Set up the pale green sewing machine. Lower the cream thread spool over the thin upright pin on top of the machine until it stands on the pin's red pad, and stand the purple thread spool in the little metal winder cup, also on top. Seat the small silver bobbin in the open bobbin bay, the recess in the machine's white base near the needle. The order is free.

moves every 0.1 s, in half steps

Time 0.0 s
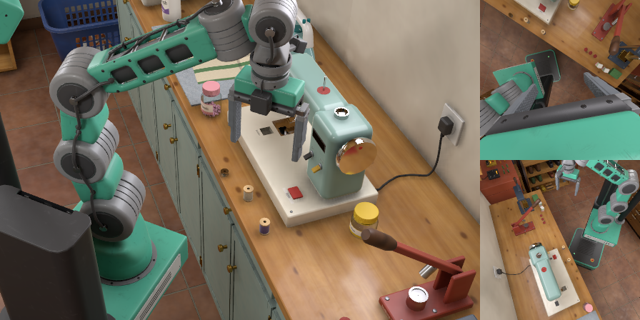C543 R515708482500600500591500458110e434681496

R500500500500500500460
R502510506500500500460
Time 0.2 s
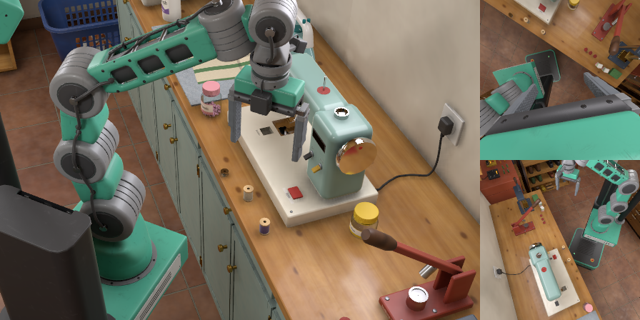C543 R515708482500600500591500457110e434681496

R505528514500498498460
R518552527
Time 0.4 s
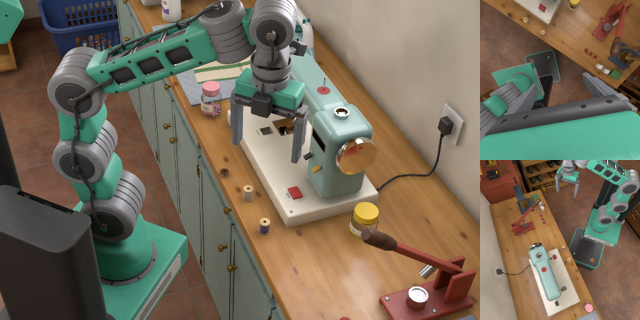C543 R516711484500600500591500458101e433682496

R536572538500496496460
R557584547500498494460
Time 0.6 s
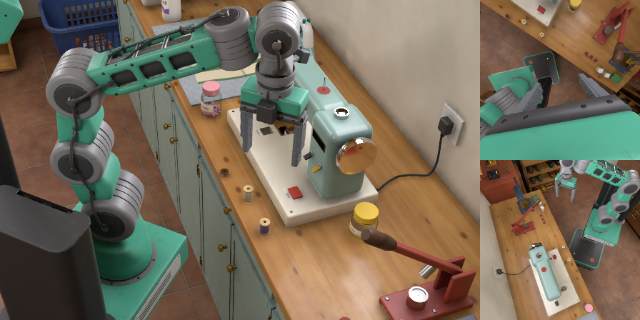C543 R520719488501600499591499459083e432682496

R569586550502500492464
R565586554501504490500
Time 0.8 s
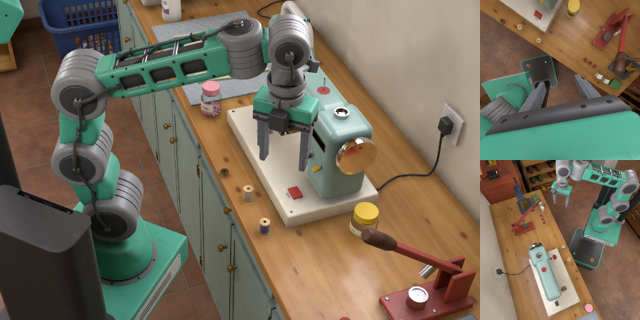C543 R527727493504600500591496459065e434682496

R555590555501506490500
R540596560503506488500
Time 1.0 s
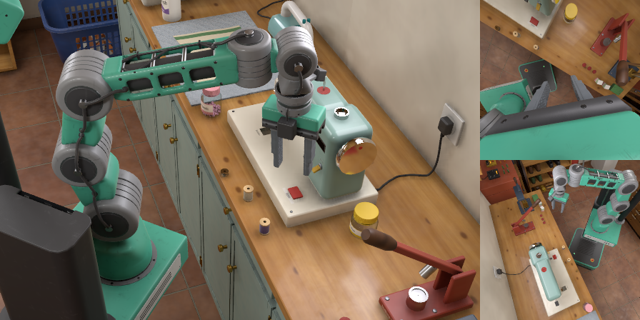C543 R532736498507600500590494457052e435682495

R526600563503506488500
R516600567503508488500
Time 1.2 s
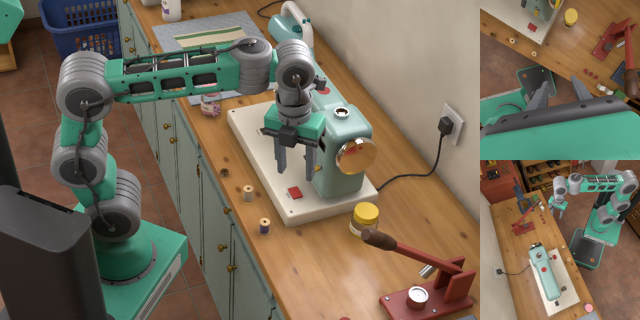C543 R534746505510599501589491455052e435683495

R512602565505510488500
R512602565509510489500
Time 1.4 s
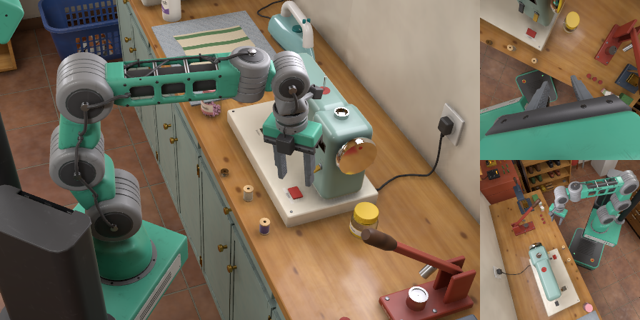C543 R535756511514599502587489452052e434684495

R510602566513508489500
R512602565518508491500
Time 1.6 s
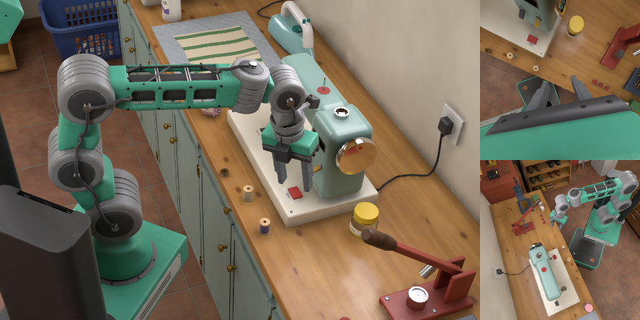C543 R536766518517598505585488449052e435684495

R514602565520508493500
R506602562520506495500
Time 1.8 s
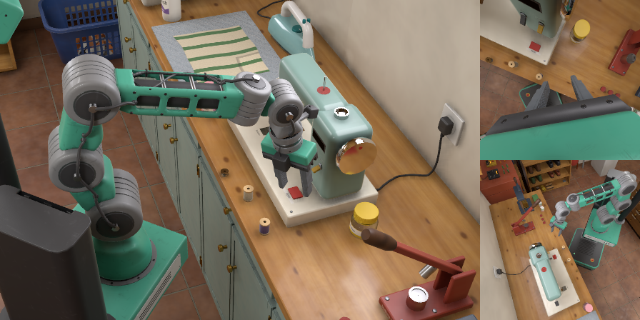C543 R537776524519598511583490446052e437685495

R493602556520506497500
R469596546520504497500
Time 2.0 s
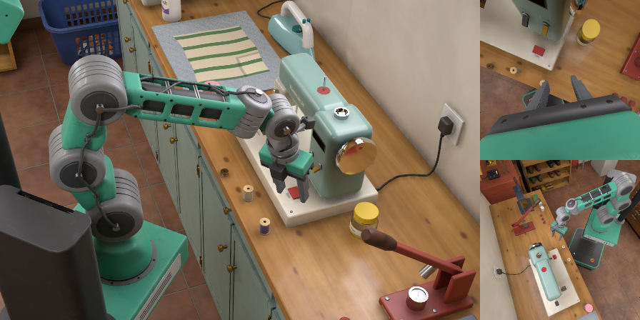C543 R536786529519597516582493443052e439685496

R446588533520504499500
R433578522516502499500
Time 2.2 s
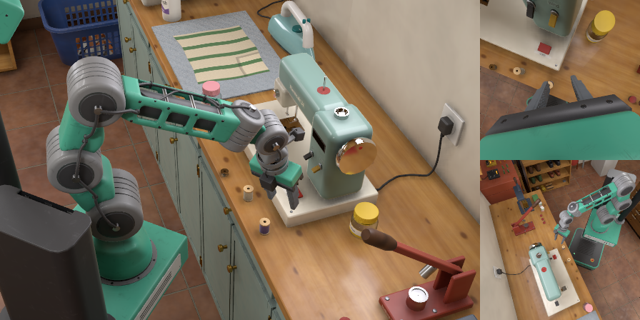C543 R530795532520596522582496442052e438686495

R435572514514502499500
R448566509510500499500
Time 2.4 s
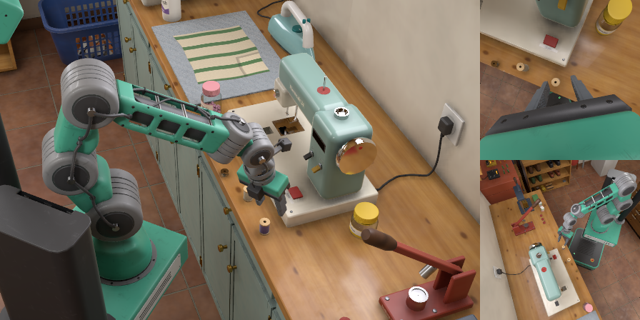C543 R524802533520594526581498442052e436687495

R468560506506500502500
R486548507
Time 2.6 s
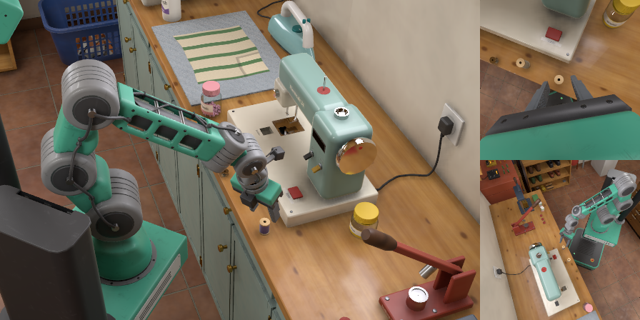C543 R521808534520594527581500442052e436687495

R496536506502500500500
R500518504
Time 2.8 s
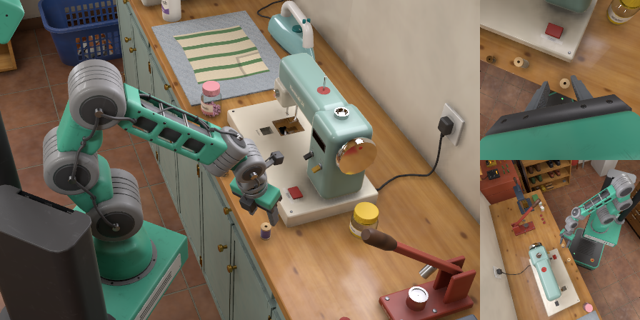C543 R521811534520594528581500442052e439688496

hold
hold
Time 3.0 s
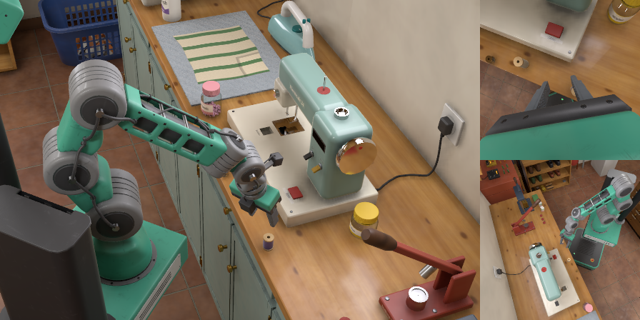C543 R521811535520594528581500442052e439688496

hold
R504488498498504502500
R510478493498508502500
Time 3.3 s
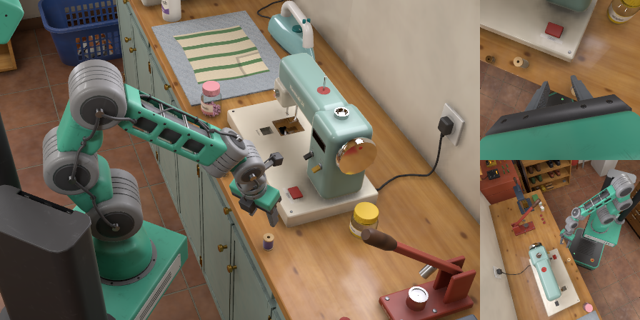C543 R521811534520594527581500441052e439688496

R521478483496516504500
R526488470494522506500
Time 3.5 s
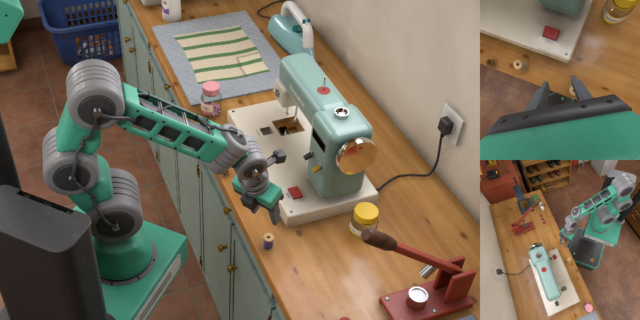C543 R523808533520595526578500438052e438687495

R520498459492526506500
R503506454492526506500
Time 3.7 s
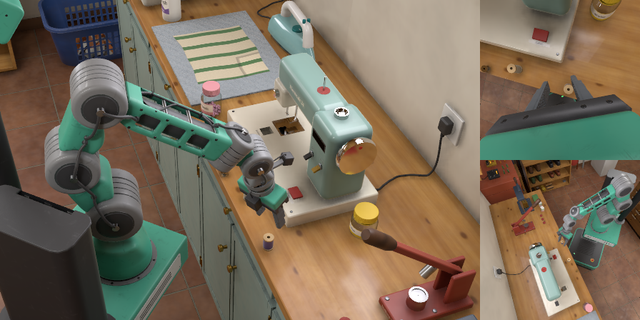C543 R525808529520596522572501431052e440687496

R490512459494522504500
R484518469496516502500
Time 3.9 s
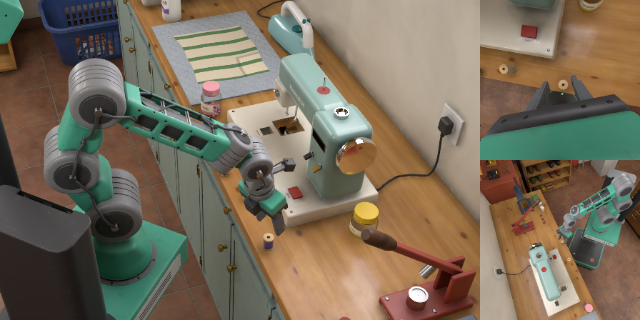C543 R525809525520596518566500425052e439687496

R489520483
R496516492
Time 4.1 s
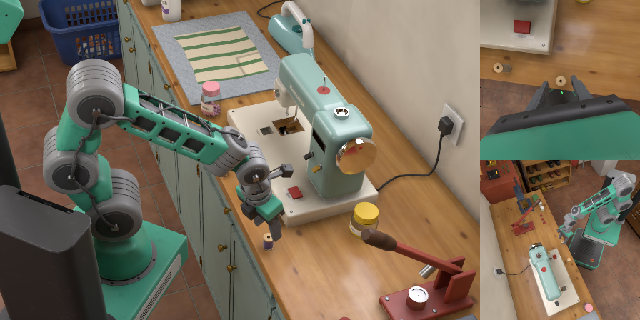C543 R523811523520597517564500423052e438687495

R500510500
hold
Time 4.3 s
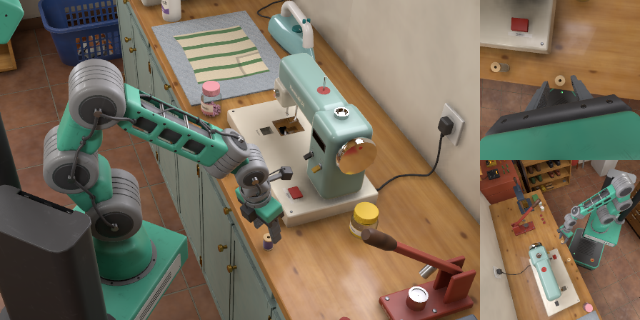C543 R523812523520597517564500423052e439687496

hold
hold
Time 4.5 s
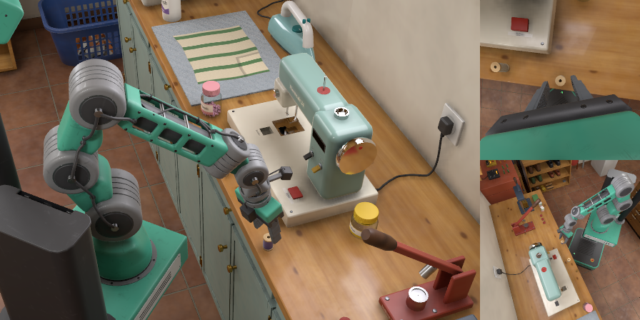C543 R523812523520597517564500423052e439688496

R502518502
R504536502500500500489
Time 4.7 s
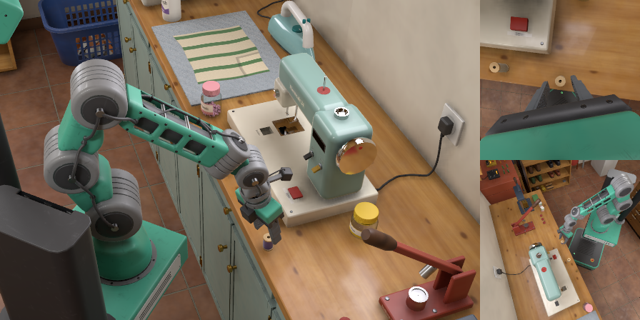C543 R523814523520597517564500423052e440688496

R506544504
R506536504500500500482
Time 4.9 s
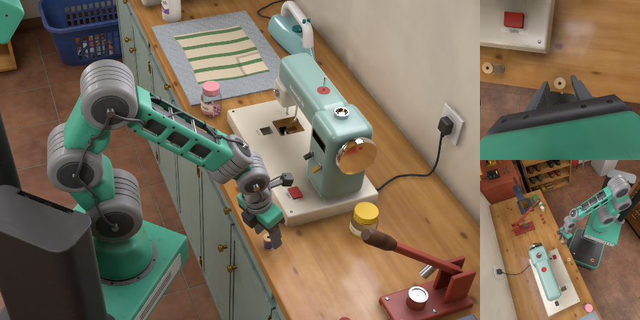C543 R524818523520597516564500423047e444688497

R502524504
R502514502
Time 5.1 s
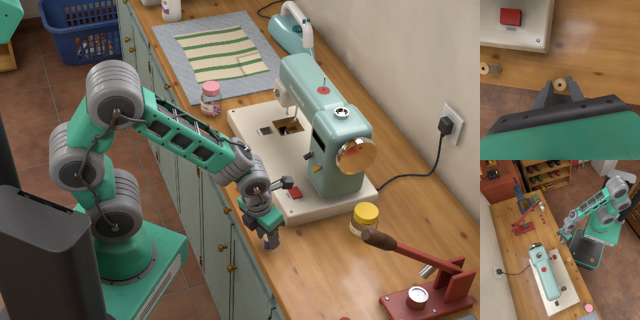C543 R524821524520597516564500423034e446689497

hold
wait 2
R500500500500500500488
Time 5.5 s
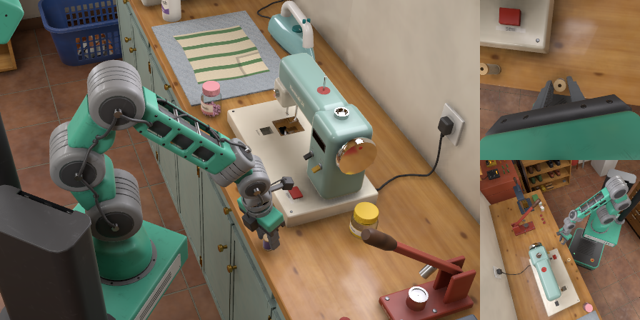C543 R524821524520597516564500423034e447689497

hold
hold
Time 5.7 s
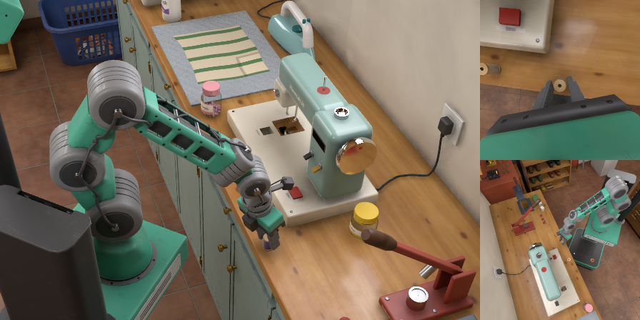C543 R524821524520597516564500423030e447689497

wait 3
R500500500500500500495
hold
hold
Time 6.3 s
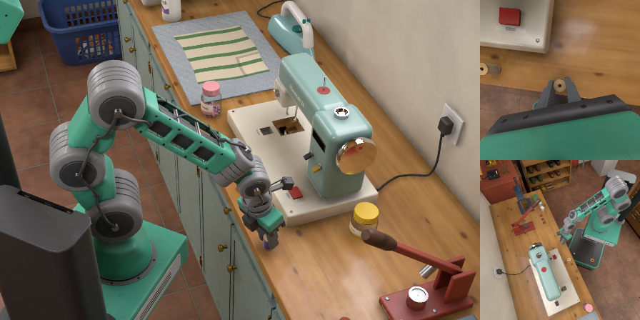C543 R524821524520597516564500423025e447689497

R502482502500500500504
R506460504
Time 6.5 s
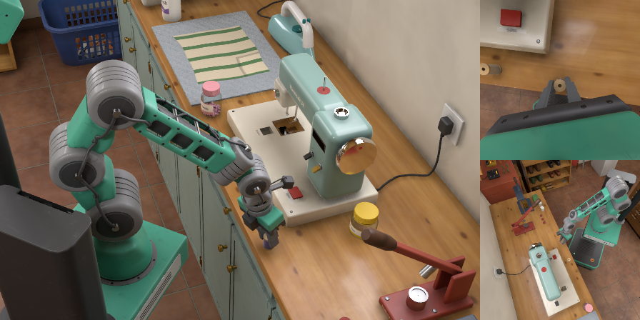C543 R525819524520597516564500423025e446689497

R523430513502502498500
R539414522
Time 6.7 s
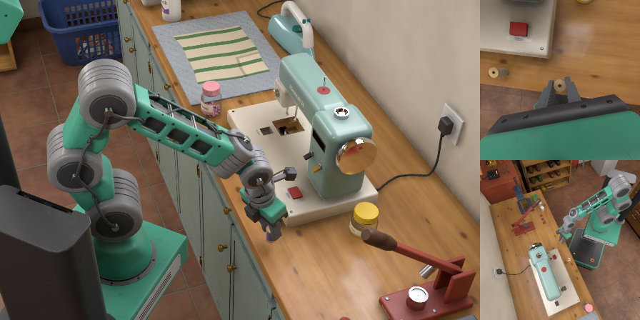C543 R527812525521596517563500423025e443688496

R554406535504504496500
R558406541504504496500
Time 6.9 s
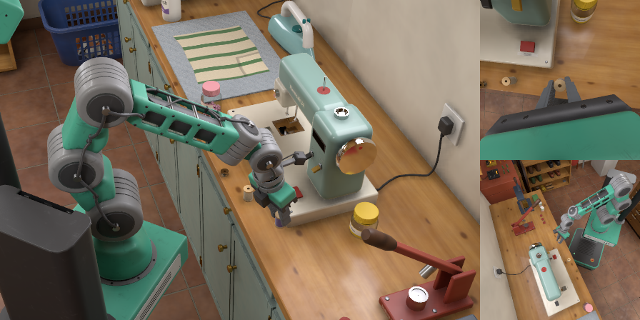C543 R532802529523596518562500422025e442687496

R553404543504504494500
R543398544506506494500
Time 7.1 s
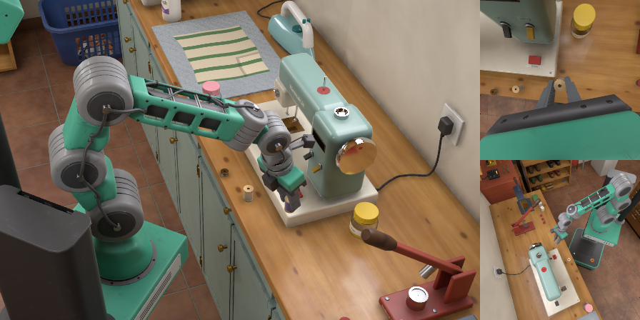C543 R538793533525595518561499421025e442686496

R529394542506506494500
R520390541506506492500
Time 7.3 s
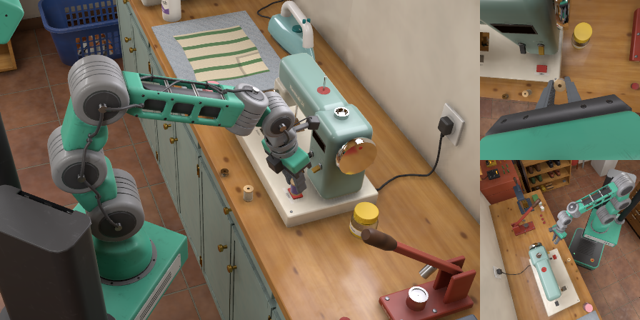C543 R540782537527594519559499419025e440685496

R514390541506506492500
R514390541508506492500
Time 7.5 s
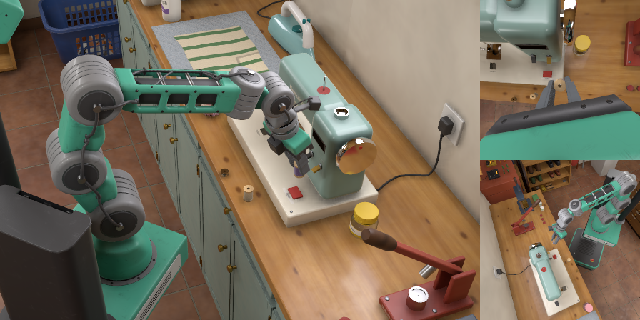C543 R542771541531593521557499418025e437685495

R517390545508506494500
R523394549506506494500
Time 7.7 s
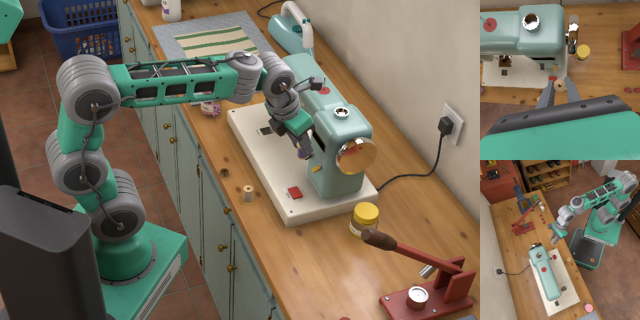C543 R543760546534592522556500417025e436684494

R533402554506506492500
R546412559506506492500
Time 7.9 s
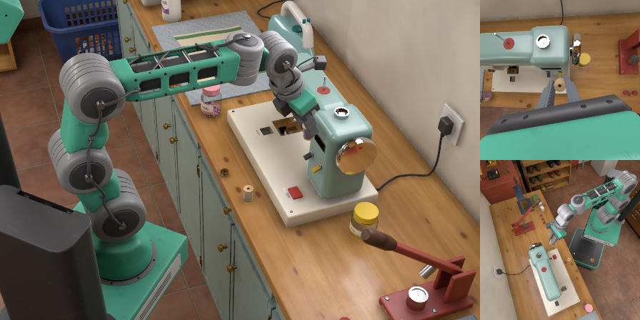C543 R547751551536590523554499416025e437684495

R560428567506506494500
R570444570506506494500
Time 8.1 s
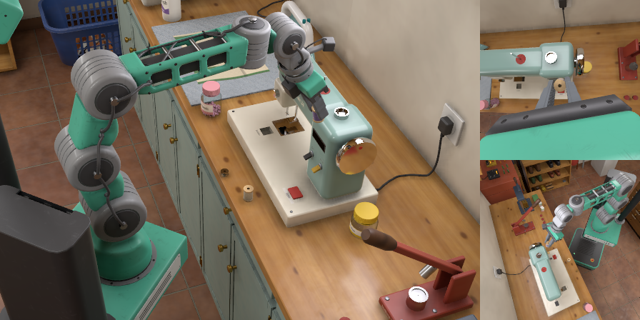C543 R553744558538590523552500415025e443683498

R572468566504504494500
R570484558504502494500
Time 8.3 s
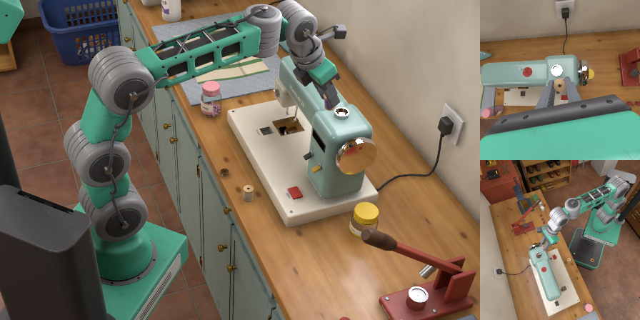C543 R560741564540589523551500414025e450684502

R555510543504502496500
R540524530502502496500
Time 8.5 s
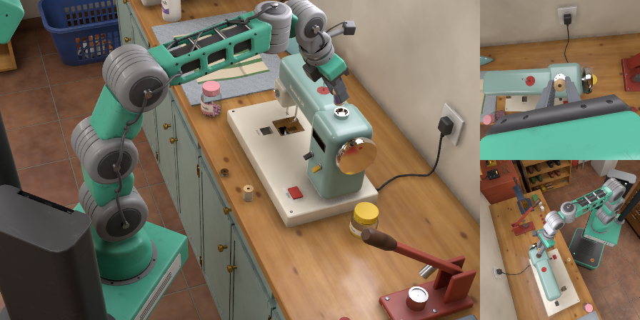C543 R565742568541588524550500413025e455685505

R521528515
R508522508
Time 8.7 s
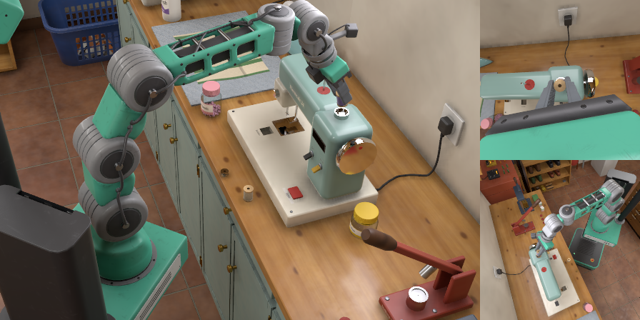C543 R567744570542588524550500413025e457686507

R502516502
hold
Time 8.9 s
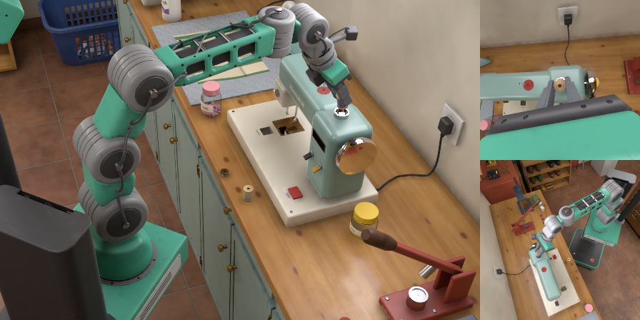C543 R567746570542588524550500413025e458686507

hold
R502510500
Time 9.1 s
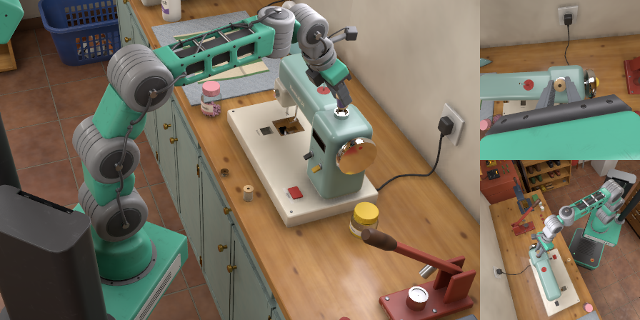C543 R567746570542588524550500413025e458686507

R502520502
R502522502
